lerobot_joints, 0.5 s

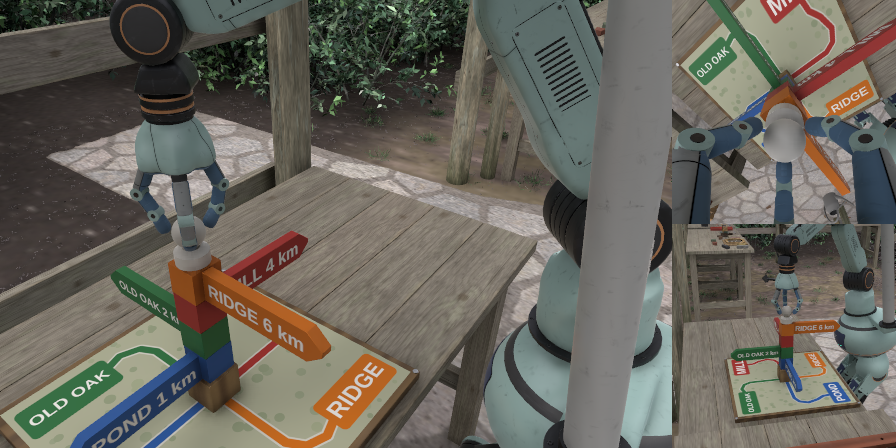R joints -37 18 87 -5 68 -166, 403 305 1074, -1 1 -100, -91 -42 0, 50, tips 0 -33 146, 28 16 147, -29 17 147. Torso joints 255. Base. Camera -99 651 1434, 51 -68 -52, -80 -60 1
{"j1.pos": -37.4, "j2.pos": 18.3, "j3.pos": 86.6, "j4.pos": -5.0, "j5.pos": 68.1, "j6.pos": -165.8, "grip.pos": 35, "thumb_x.pos": 0.0, "thumb_y.pos": -32.7, "thumb_z.pos": 146.2, "index_x.pos": 28.2, "index_y.pos": 16.4, "index_z.pos": 146.5, "middle_x.pos": -28.6, "middle_y.pos": 16.6, "middle_z.pos": 146.8, "t1.pos": 254.8, "forward.pos": 0.0, "left.pos": 0.0, "turn_left.pos": 0.0}

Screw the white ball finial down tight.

{"j1.pos": -37.4, "j2.pos": 18.3, "j3.pos": 86.8, "j4.pos": -5.0, "j5.pos": 67.9, "j6.pos": -165.2, "grip.pos": 28, "thumb_x.pos": 0.0, "thumb_y.pos": -28.7, "thumb_z.pos": 146.2, "index_x.pos": 24.2, "index_y.pos": 13.4, "index_z.pos": 146.5, "middle_x.pos": -23.6, "middle_y.pos": 13.6, "middle_z.pos": 146.8, "t1.pos": 254.8, "forward.pos": 0.0, "left.pos": 0.0, "turn_left.pos": 0.0}
